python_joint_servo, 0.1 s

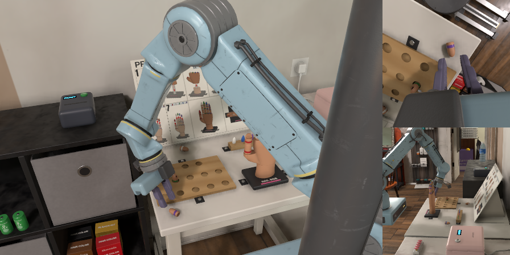R joints -42 42 -5 108 -14 65 158, 386 257 44, -33 -26 -91, -63 78 0, 23. Torso joints 471. Base. Camera -216 359 608, 83 -23 -51, -28 -96 -3
arm.servo_j([-0.736, 0.734, -0.094, 1.881, -0.244, 1.132, 2.761])
arm.gripper.move(0.023)
torso.move(0.471)
base.move(0.000, 0.000, 0.000)

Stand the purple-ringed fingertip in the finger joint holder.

arm.servo_j([-0.736, 0.734, -0.095, 1.895, -0.230, 1.106, 2.771])
